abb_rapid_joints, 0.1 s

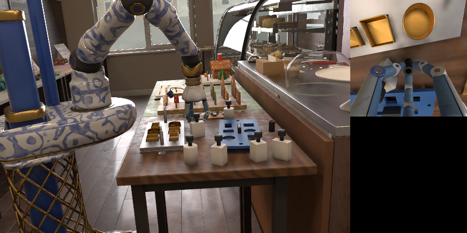R joints -107 -55 -118 124 -70 50 14, 406 -147 41, 0 0 -100, 94 35 0, 19, tips 0 -16 147, 14 9 147, -17 10 147. Torso joints 550. Base. Camera -184 -1176 411, 42 86 -27, 89 -46 -7
MoveAbsJ [-107.0,-54.8,-118.2,123.8,-69.8,50.1,14.0], vmax, fine, tool0;
g_MoveTo 19.0;
Set_thumb [0.0,-16.3,146.8];
Set_index [14.3,8.9,147.3];
Set_middle [-16.6,9.8,146.7];
Set_torso [549.9];
Set_base [0.0,0.0,0.0];

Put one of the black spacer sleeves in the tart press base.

g_MoveTo 3.2;
Set_thumb [0.0,-15.3,146.8];
Set_index [12.3,6.9,146.3];
Set_middle [-15.6,8.8,146.7];
Set_base [0.1,-0.1,0.0];
